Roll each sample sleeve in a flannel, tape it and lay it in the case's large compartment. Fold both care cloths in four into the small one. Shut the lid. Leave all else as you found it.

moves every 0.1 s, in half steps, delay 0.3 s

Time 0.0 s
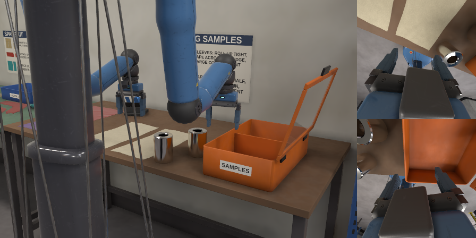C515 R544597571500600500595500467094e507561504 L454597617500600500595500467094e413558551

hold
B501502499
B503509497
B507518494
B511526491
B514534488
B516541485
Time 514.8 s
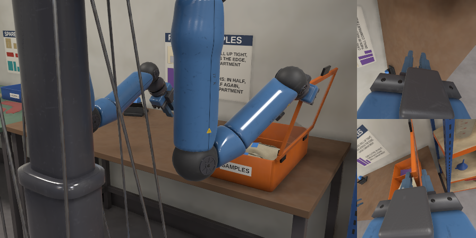C515 R598556519545533583581525446028e512572432 L497590599535577554457564436021e434571505

hold
R500500500500500500496
hold
R500500500500500500496
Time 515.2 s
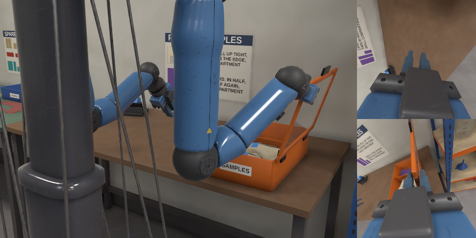C515 R599556519545533583580525446020e512572432 L497590599535577554457564436021e434571505

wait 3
R500500500500500500496
hold
hold
R492498505498500496500
R481494511495500492500
R475492516491500487500
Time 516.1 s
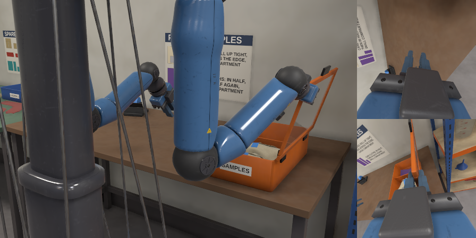C515 R599556519545533583580525446015e512572432 L497590599535577554457564436021e434571505

R469492518491500485500
R465494522489500483500
R462496524489500481500
R458498525487498481500
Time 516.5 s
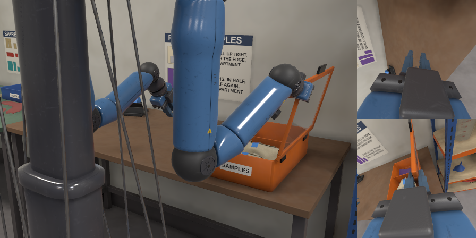C515 R595555521547534582582518445015e511572431 L497590599535577554457564436021e434571505

R456500529485498479500
R454504529485500479500
R454506529485500479500
R454510529485500479500
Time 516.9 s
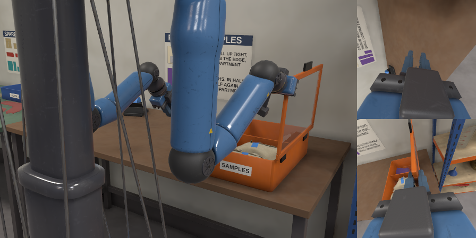C515 R587553527552534579583502444015e510571428 L497590599535577554457564436021e434571505

R456512529485500479500
R456516527483498477500
R458518527483498477500
R458522527485500479500
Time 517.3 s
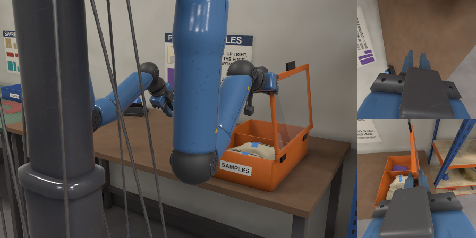C515 R577554533558533575581481445015e511571426 L497590599535577554457564436021e434571505

R458524527485500479500
R460528526485500479500
R465526522485500481500
R479518513491500489500
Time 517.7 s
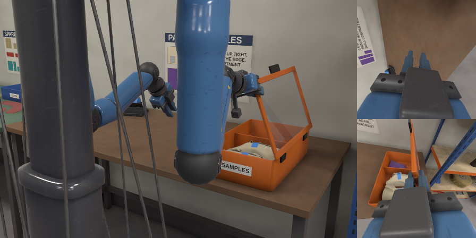C515 R567557540563531571576461449015e514571427 L497590599535577554457564436021e434571505

hold
R502502498500500500500
hold
hold
